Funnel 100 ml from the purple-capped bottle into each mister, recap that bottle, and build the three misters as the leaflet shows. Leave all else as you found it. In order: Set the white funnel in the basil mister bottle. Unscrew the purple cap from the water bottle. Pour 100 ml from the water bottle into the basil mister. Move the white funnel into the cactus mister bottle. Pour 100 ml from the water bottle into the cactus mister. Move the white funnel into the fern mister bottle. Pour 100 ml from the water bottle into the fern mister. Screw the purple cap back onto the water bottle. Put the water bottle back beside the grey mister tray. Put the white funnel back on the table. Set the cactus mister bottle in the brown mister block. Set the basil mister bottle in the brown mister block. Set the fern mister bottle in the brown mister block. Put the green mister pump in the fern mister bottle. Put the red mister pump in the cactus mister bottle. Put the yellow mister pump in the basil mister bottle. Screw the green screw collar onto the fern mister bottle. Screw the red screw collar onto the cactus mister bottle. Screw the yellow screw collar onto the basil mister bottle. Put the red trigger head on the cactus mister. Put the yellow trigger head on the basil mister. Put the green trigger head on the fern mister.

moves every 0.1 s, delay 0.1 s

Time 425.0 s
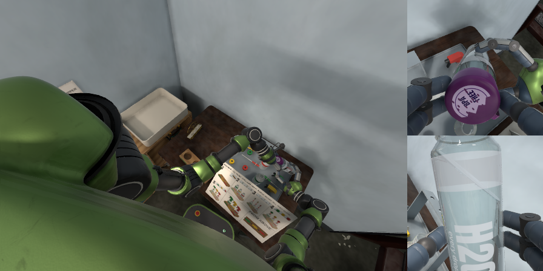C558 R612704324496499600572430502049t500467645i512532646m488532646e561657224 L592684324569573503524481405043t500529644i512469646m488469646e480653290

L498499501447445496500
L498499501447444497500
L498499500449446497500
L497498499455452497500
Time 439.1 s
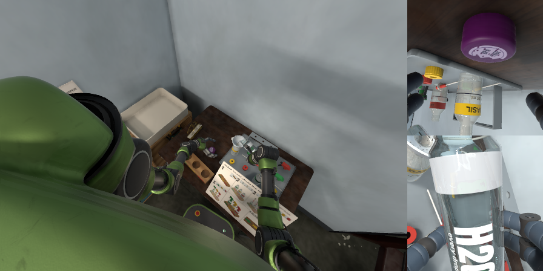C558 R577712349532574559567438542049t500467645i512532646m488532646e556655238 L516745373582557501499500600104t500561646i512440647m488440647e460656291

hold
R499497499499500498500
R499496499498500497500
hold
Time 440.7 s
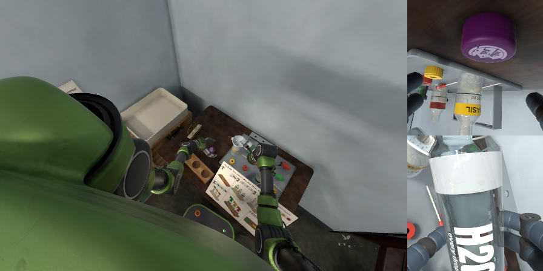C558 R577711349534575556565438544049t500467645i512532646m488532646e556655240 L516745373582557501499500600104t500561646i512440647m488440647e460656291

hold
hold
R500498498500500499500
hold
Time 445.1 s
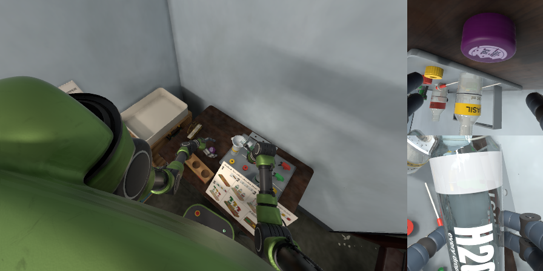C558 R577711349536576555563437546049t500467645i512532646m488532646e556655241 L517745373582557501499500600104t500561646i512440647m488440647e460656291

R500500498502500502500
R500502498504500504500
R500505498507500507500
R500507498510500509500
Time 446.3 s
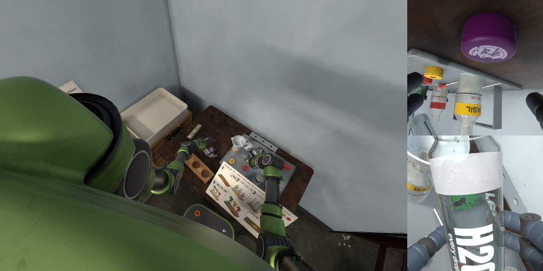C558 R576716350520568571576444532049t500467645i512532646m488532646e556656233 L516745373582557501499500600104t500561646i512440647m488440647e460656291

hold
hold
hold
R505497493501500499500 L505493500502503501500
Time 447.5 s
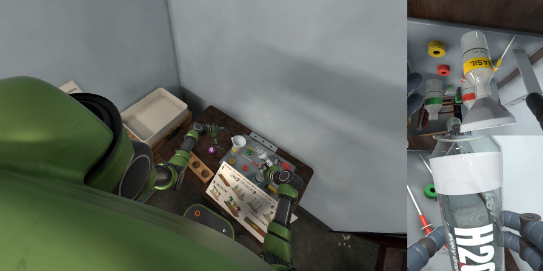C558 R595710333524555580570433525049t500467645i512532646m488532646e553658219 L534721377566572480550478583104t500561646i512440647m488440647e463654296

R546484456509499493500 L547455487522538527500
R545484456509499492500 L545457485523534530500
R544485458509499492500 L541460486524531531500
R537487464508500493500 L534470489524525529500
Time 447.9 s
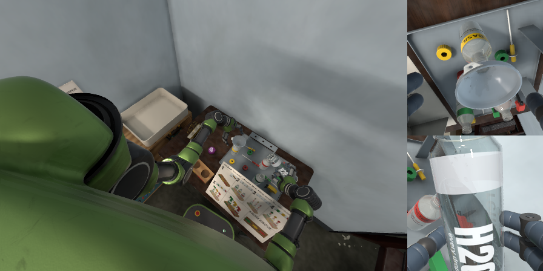C558 R609705320526545585565426520049t500467645i512532646m488532646e548657213 L548708373532592479585482550104t500561646i512440647m488440647e471652301

R528489473506500494500 L525481492522519525500
R516493483504500496500 L515495495517512518500
L507504497511507511500
L501507499
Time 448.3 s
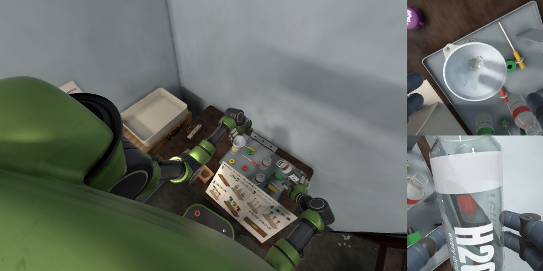C558 R618702312528538588560422515049t500467645i512532646m488532646e545657213 L555703372504600497596497529104t500561646i512440647m488440647e480650302

hold
hold
hold
hold
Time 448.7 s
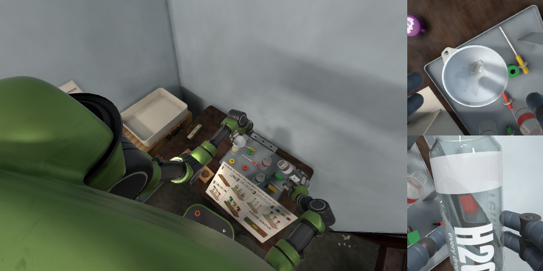C558 R619702311528538588560421514049t500467645i512532646m488532646e545657212 L556704371501600500596499527104t500561646i512440647m488440647e481650301

hold
hold
L498500499
hold
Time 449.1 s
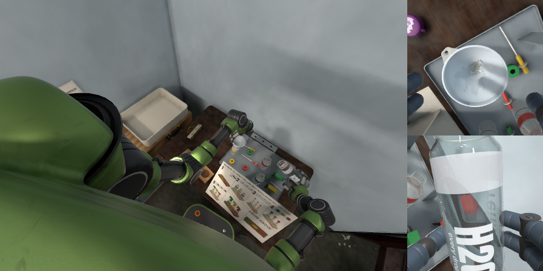C558 R618702311528538588560421514049t500467645i512532646m488532646e545657212 L555704371501600500596499527104t500561646i512440647m488440647e481650301

R499498500
hold
hold
L499506500500498500500
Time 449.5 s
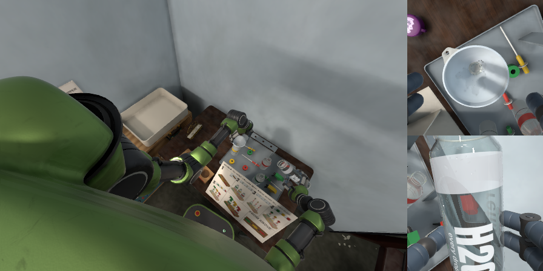C558 R618702311528538588560421514049t500467645i512532646m488532646e545657212 L555705371501600500596499527104t500561646i512440647m488440647e481650301

R499499499 L499513500500496500500
L499523500500492501500
L499529501500491501500
L499527500500492501500
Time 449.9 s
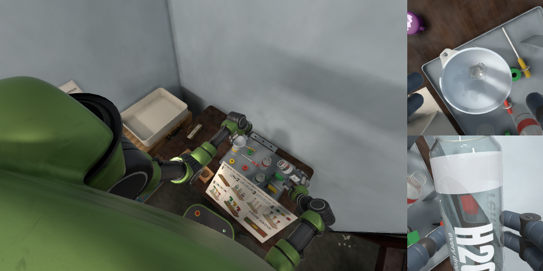C558 R618702312528538588560421514049t500467645i512532646m488532646e545657212 L555711372500600500594500533104t500561646i512440647m488440647e481650301

L499520500
hold
hold
L499501499
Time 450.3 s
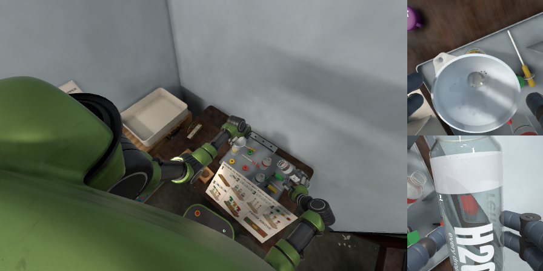C558 R618702311528538588560421514049t500467645i512532646m488532646e545657212 L555716372499600500593501537104t500561646i512440647m488440647e482649301

Lt500497500i500503500m500504500
Lt500496500i500504500m500505500
Lt500496500i500504500
Lt500496500i500504500m500505500
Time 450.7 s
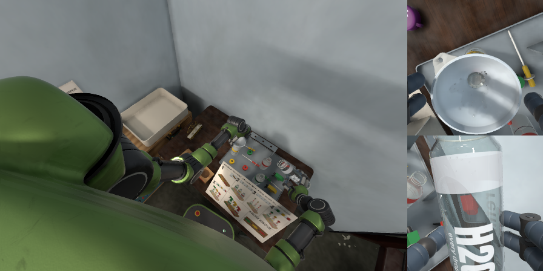C558 R618702311528538588560421514049t500467645i512532646m488532646e545657212 L555716372499600500593501537098t500558646i512443647m488443647e482649301

Lt500496500i500504500m500505500
Lt500496500i500504500m500505500
Lt500496500i500505500m500505500
Lt500496500i500505500m500505500
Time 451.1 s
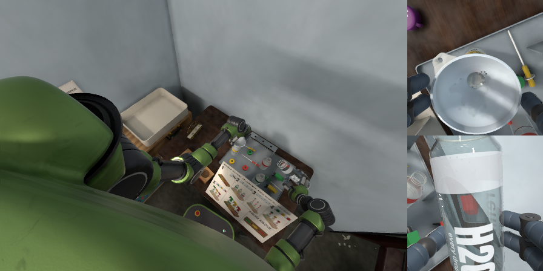C558 R618702311528538588560421514049t500467645i512532646m488532646e545657212 L555716372499600500593501537088t500553646i512448647m488449647e482649301

Lt500496500i500505500m500505500
Lt500495500i500505500m500505500
Lt500501500i500505500m500500501
Lt500498500i500501500m500501500
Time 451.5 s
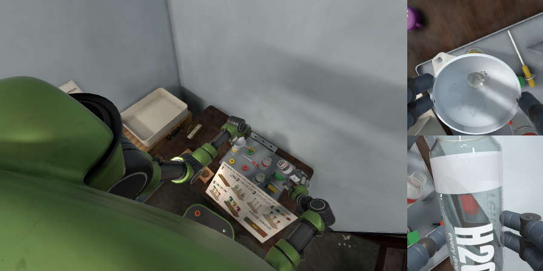C558 R618702311528538588560421514049t500467645i512532646m488532646e545657212 L555716372499600500593501537082t500551646i512452647m488452647e482649301

Lt500494500i500504500m500505500
Lt500488500i500506500m500509500
L499498499t500487500i500508500m500509500
L499493499t500487500i500510500m500510500
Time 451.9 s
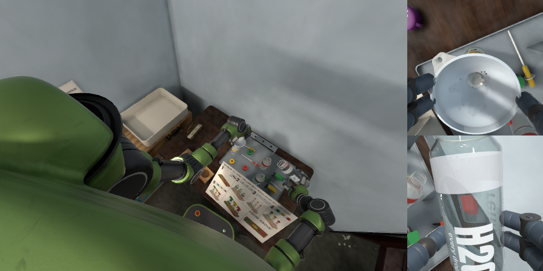C558 R618702311528538588560421514049t500467645i512532646m488532646e545657212 L555716372499600500593501537080t500550645i512452647m488453647e482649301

L499487499m500511500
L499477499
L499469499
L499468499
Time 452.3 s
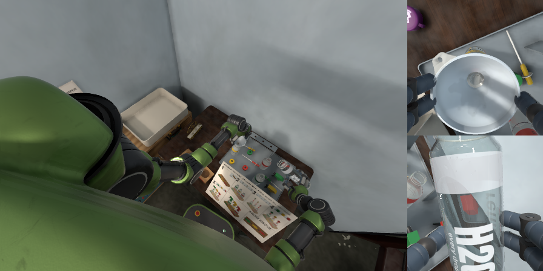C558 R618702311528538588560421514049t500467645i512532646m488532646e545657212 L555710372500600500593500537079t500549646i512453647m488453647e481650301

L499473499
L499483499
L499491500
hold
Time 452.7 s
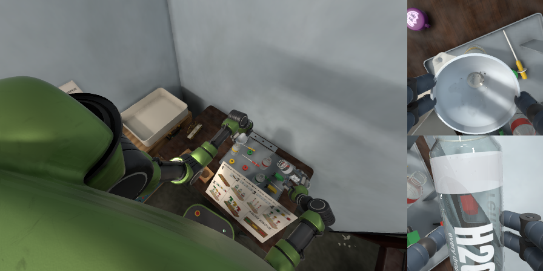C558 R618702311528538588560421514049t500467645i512532646m488532646e545657212 L555704372500600500593500537079t500549646i512453647m488453647e481650301

hold
hold
R494497494492501506500 L499492498
R490496489483503513500 L501485496500502500500
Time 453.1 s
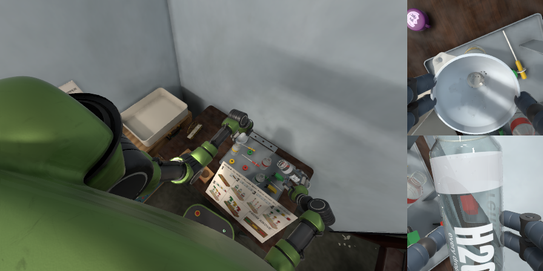C558 R618702311528539588561422515049t500467645i512532646m488532646e545657212 L555703372499600500593501537079t500549646i512453647m488453647e481650301

R487495485476504518500 L507479490500504500500
R487495483474504519500 L515477483500507500500
R490496486480503514500 L526482471500510500500
L535491460500514500500
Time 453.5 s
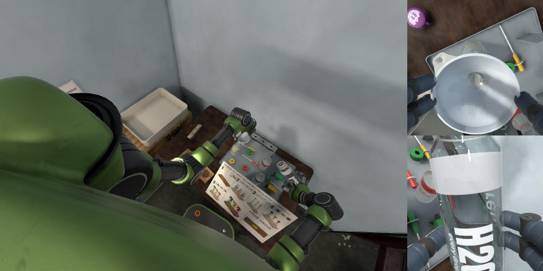C558 R615701307522562576574438528049t500467645i512532646m488532646e548657214 L558698369499600500595500532079t500549646i512453647m488453647e482649300

L542501452501516500500
L545508449501517501500
L545513448501517501500
L544514451500517500500
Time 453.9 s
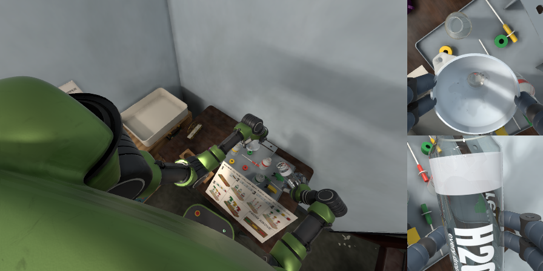C558 R614701305520568571577444532049t500467645i512532646m488532646e550658216 L571698355499600501599501516079t500549646i512453647m488453647e486649298

L536511458500513500500
L527507468500509499500
L517502480500505499500
hold
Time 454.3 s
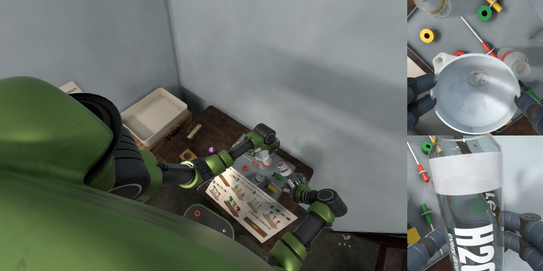C558 R614702306520568571577444532049t500467645i512532646m488532646e550658216 L583702342498600502600502502079t500549646i512453647m488453647e492647295

L502499495
hold
hold
hold
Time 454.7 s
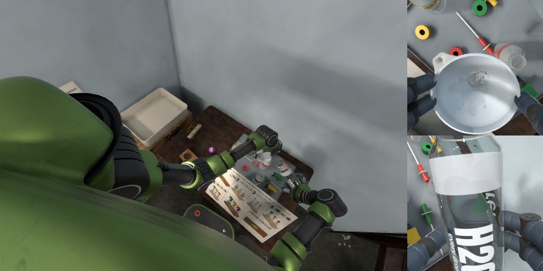C558 R614701305520568571577444532049t500467645i512532646m488532646e550658216 L584702341499600502600501501079t500549646i512453647m488453647e493647295

L503500501
L510501502
L520502504
L529503506
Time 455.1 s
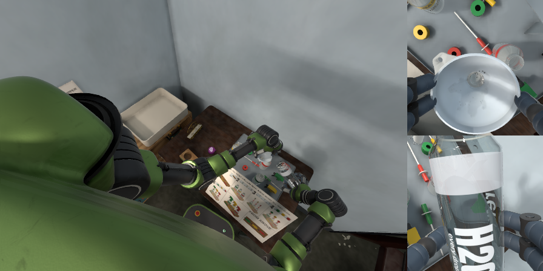C558 R614701306520568571577444532049t500467645i512532646m488532646e550658216 L587702341499600502600501501079t500549646i512453647m488453647e496646296

L535504508
L537504508
L533504507
L526504506501500499500
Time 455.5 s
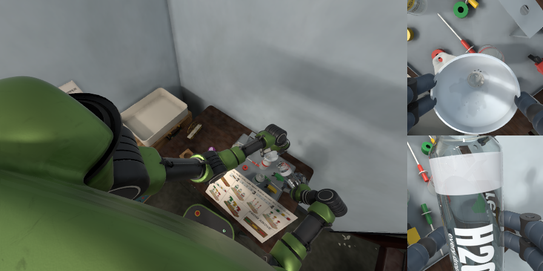C558 R614702305520568571577444532049t500467645i512532646m488532646e550658216 L597704344498600501600502501079t500549646i512453647m488453647e504640300

L516507504
L508511501
L502515500
L500517499
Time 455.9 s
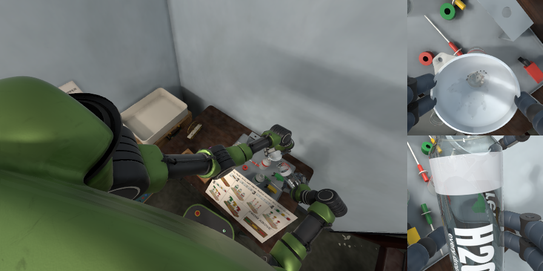C558 R614701305520568571577444532049t500467645i512532646m488532646e549658216 L603707345499600502600501501079t500549646i512453647m488453647e511633303

L499519499
L498519499
L498517500
L498513500
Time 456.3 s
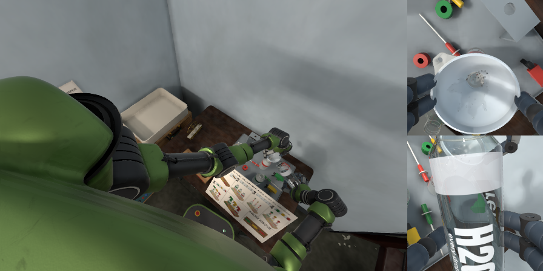C558 R614702305520568571577444532049t500467645i512532646m488532646e549658216 L603713345499600502600501501079t500549646i512453647m488453647e513631304

L498508500
hold
hold
hold
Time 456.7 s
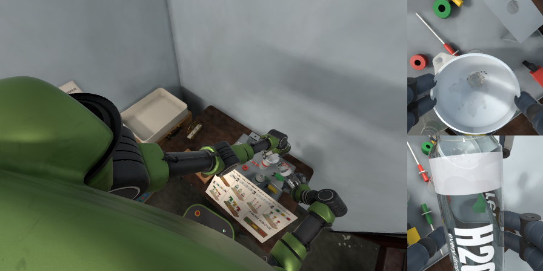C558 R614702305520568571577444532049t500467645i512532646m488532646e549658216 L603716345499600502600501501079t500549646i512453647m488453647e514630304

hold
hold
hold
L498498499
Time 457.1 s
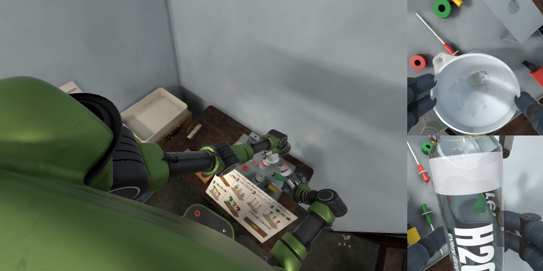C558 R614702305520568571577444532049t500467645i512532646m488532646e549658216 L603716345499600502600501501079t500549646i512453647m488453647e514630304

hold
hold
hold
Lt500491500i500507500m500508500
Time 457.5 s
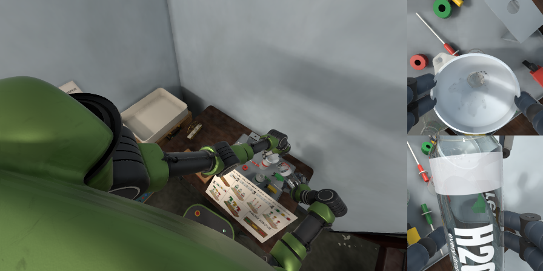C558 R614702305520568571577444532049t500467645i512532646m488532646e549658216 L603716345499600502600501501079t500549646i512453647m488453647e514630304

Lt500497500i500502500m500503500
Lt500501500i500499500m500499500
Lt500502500i500498500m500498500
Lt500503500i500497500m500497500
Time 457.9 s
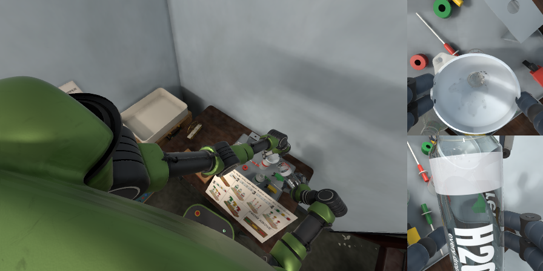C558 R614702305520568571577444532049t500467645i512532646m488532646e549658216 L603716345499600502600501501081t500551645i512452647m488452647e514630304

Lt500504500i500496500m500496500
Lt500511500i500489500m500489500
Lt500509500
Lt500506500
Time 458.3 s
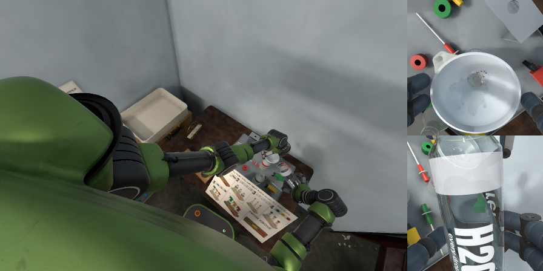C558 R614702305520568571577444532049t500467645i512532646m488532646e549658216 L603716345499600502600501501096t500558646i512445647m488445647e514630304

hold
hold
hold
R503503506503500498500 L498493499
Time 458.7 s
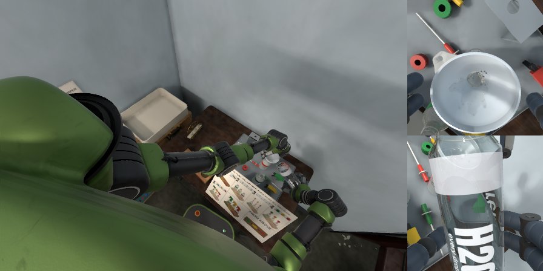C558 R614702305520568571577444532049t500467645i512532646m488532646e549658216 L603716345499600502600501501104t500561646i512440647m488440647e514630304

R508509514506499495500 L498486499
R516518527511498492500 L497475500500499500500
R522525537514498489500 L495469502498498499500
R527530544517498486500 L486474507495493496500
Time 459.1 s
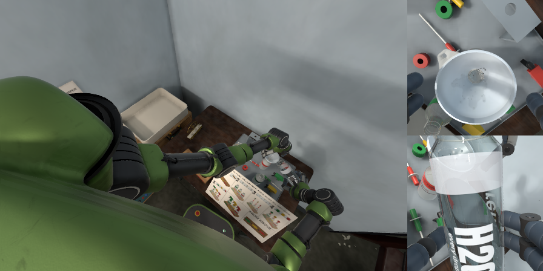C558 R617705311522561576573438528049t500467645i512532646m488532646e551658217 L603711345499600502600501501104t500561646i512440647m488440647e513632304

R528532546517498486500 L475485513491489492500
R525527539515498487500 L458503523485483488500
R519521530512498489500 L445517531481478484500
R511512518 L434528537477473481500
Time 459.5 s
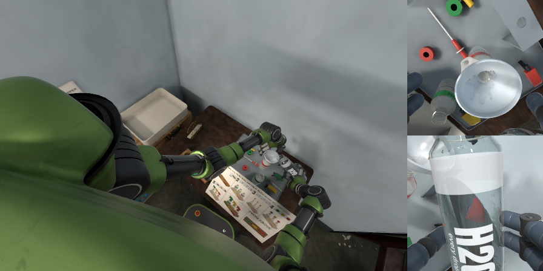C558 R626715325527543586564425518049t500467645i512532646m488532646e557657223 L595707350508599492599493514104t500561646i512440647m488440647e503638303

R504505509504500496500 L428534539475470480500
L425535539473468479500
L423534537472466480500
L420533532472463480500
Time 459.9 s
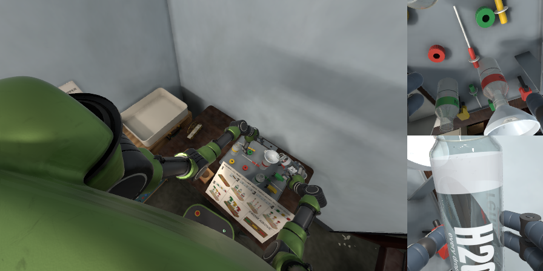C558 R628717328528538588560421514049t500467645i512532646m488532646e561657226 L574718361535590473586481548104t500561646i512440647m488440647e487646305

L418533524472462482500
L417534513474462484500
L417535503476464486500
L418537495480468489500
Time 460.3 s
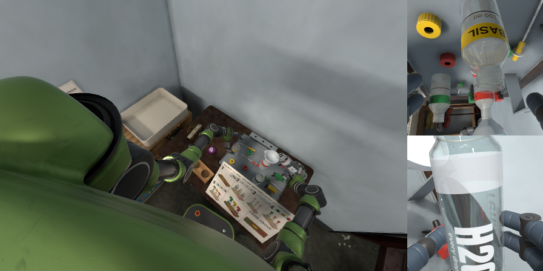C558 R628717328529538588560421514049t500467645i512532646m488532646e561657226 L546729368566568469551489585104t500561646i512440647m488440647e469652301

L423537492484473491500
L438531493489480494500
R500499499 L454523496493487496500
L473513499
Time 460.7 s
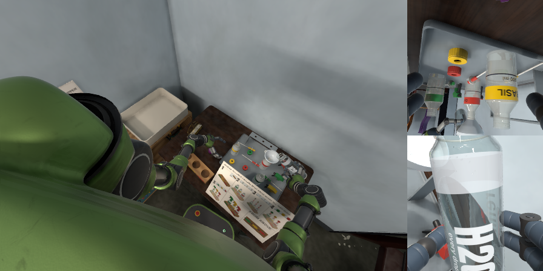C558 R628717329529538588560421514049t500467645i512532646m488532646e562657226 L527739367578558477529499596104t500561646i512440647m488440647e463655296

hold
L495502500
hold
hold
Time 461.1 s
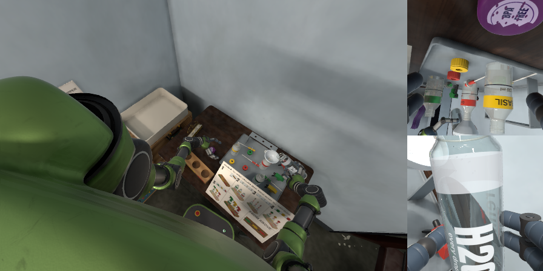C558 R628717328529538588560421514049t500467645i512532646m488532646e561657226 L522741367579557479525500597104t500561646i512440647m488440647e461655296

hold
hold
hold
L500500499
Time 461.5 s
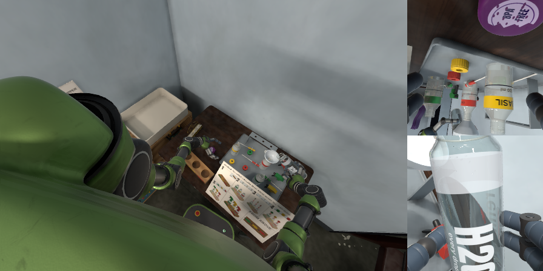C558 R628717328529538588560421514049t500467645i512532646m488532646e562657226 L522741367579557479525500597104t500561646i512440647m488440647e461655296

hold
hold
L500499499
hold
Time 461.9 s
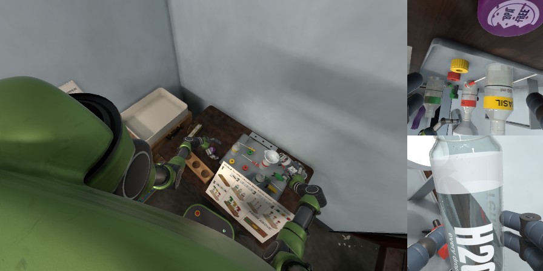C558 R628717328529538588560421514049t500467645i512532646m488532646e561657226 L523741367579557479525500597104t500561646i512440647m488440647e461655296

hold
R500497499498500497500
R500495499496499493500
R500491499494499488500
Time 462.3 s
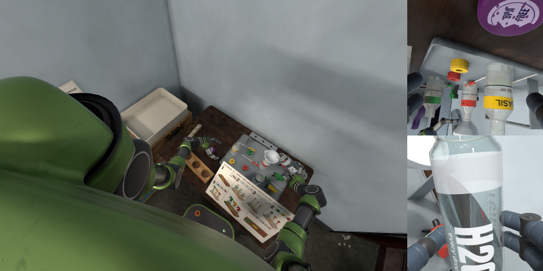C558 R629717328529538588559421515049t500467645i512532646m488532646e561657226 L523741367579557479525500597104t500561646i512440647m488440647e461655296

R501489498492500485500
R501488498492500485500
R501488499492500486500
R500490499493500488500
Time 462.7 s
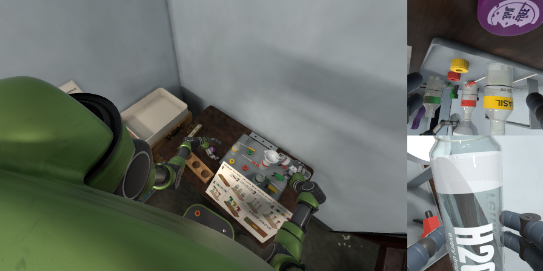C558 R629714328534540585547414522049t500467645i512532646m488532646e559657225 L523741367579557479525500597104t500561646i512440647m488440647e461655296

R500491499494500490500
R500492499496500492500
R499494499497500494500
hold
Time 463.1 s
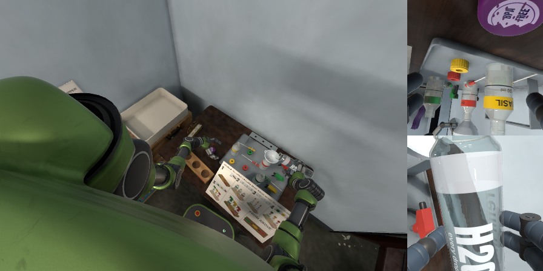C558 R629712328538542582538412527049t500467645i512532646m488532646e558657224 L523741367579557479525500597104t500561646i512440647m488440647e461655296

hold
hold
hold
hold
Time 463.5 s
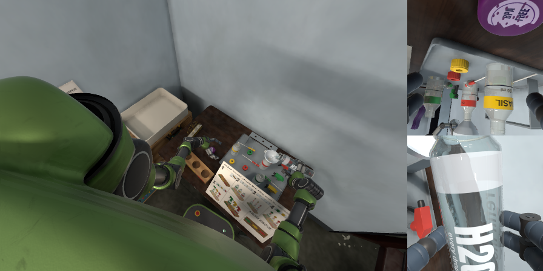C558 R629711328539542582536411528049t500467645i512532646m488532646e557657223 L523741367579557479525500597104t500561646i512440647m488440647e461655296

hold
hold
R500498499500500499500
hold
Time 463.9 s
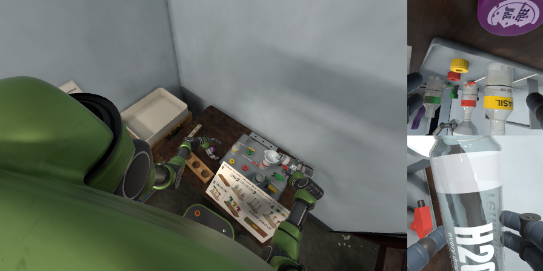C558 R629711328539542582536411528049t500467645i512532646m488532646e557657223 L523741367579557479525500597104t500561646i512440647m488440647e461655296

hold
R499498499
hold
hold
